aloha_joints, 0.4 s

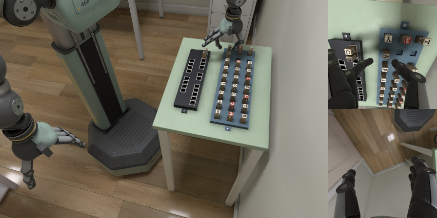R joints -7 126 -6 120 -59 24 37, 392 -466 233, 0 0 -100, 0 100 0, 126, tips 0 -75 145, 23 74 147, 0 74 147, -23 74 147. L joints 99 58 -117 106 -70 0 -23, 482 344 70, -1 0 -100, 94 35 -1, 43, tips 0 31 145, 23 -101 131, 0 -29 146, -23 -102 130. Torso joints 761. Base. Camera 811 -484 803, -40 44 -81, 80 59 -7
[1.720, 1.011, -2.036, 1.843, -1.226, -0.008, -0.399, 0.34, 0.000, 0.031, 0.145, 0.023, -0.101, 0.131, 0.000, -0.029, 0.146, -0.023, -0.102, 0.130, -0.123, 2.196, -0.100, 2.100, -1.034, 0.411, 0.652, 1.00, 0.000, -0.075, 0.145, 0.023, 0.074, 0.147, 0.000, 0.074, 0.147, -0.023, 0.074, 0.147, 0.761, 0.000, 0.000, 0.000]

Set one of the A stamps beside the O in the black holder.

[1.705, 1.000, -2.039, 1.800, -1.209, -0.008, -0.428, 0.34, 0.000, 0.031, 0.145, 0.023, -0.102, 0.129, 0.000, -0.029, 0.146, -0.023, -0.103, 0.129, -0.122, 2.196, -0.101, 2.101, -1.034, 0.411, 0.651, 1.00, 0.000, -0.075, 0.145, 0.023, 0.074, 0.147, 0.000, 0.074, 0.147, -0.023, 0.074, 0.147, 0.761, 0.000, 0.000, 0.000]
